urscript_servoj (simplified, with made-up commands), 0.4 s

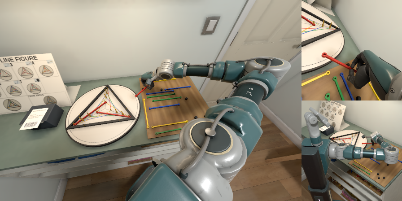R joints 71 97 -83 121 61 -40 36, 461 -375 62, 11 1 -99, 99 3 11, 0, tips 18 36 106, 19 53 108, 7 43 66, -9 40 58, -20 38 54. Torso joints 623. Base. Head -45 51. Camera 105 -59 518, 44 -44 -78, -71 -71 0
servoj([1.2378, 1.6852, -1.4515, 2.1095, 1.0701, -0.6988, 0.6346])
rq_move(255)
set_thumb([0.018, 0.036, 0.106])
set_index([0.019, 0.053, 0.108])
set_middle([0.007, 0.043, 0.066])
set_ring([-0.009, 0.040, 0.058])
set_little([-0.020, 0.038, 0.054])
set_torso([0.623])
set_base([0.000, 0.000, 0.0000])
set_head([-0.7843, 0.8917])

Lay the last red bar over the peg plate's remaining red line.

servoj([1.2500, 1.5238, -1.4302, 2.1595, 0.7544, -1.0331, 1.1909])
rq_move(254)
set_thumb([0.020, 0.054, 0.095])
set_index([0.023, 0.036, 0.097])
set_middle([0.007, 0.043, 0.067])
set_head([-0.7820, 0.8911])
